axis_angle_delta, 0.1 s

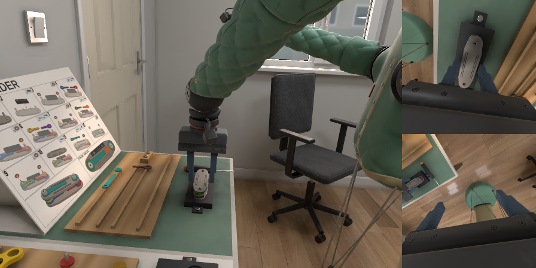R 537 84 1114, 0 0 -100, 0 -100 0, 110. L 565 385 862, 0 0 -100, 96 27 0, 41. Base. Camera 359 993 1190, 31 -89 -32, -94 -34 4

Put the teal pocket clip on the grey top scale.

right position: 0.0 0.0 0.0
left position: 0.2 0.1 1.0
base: 0.0 0.0 0.0
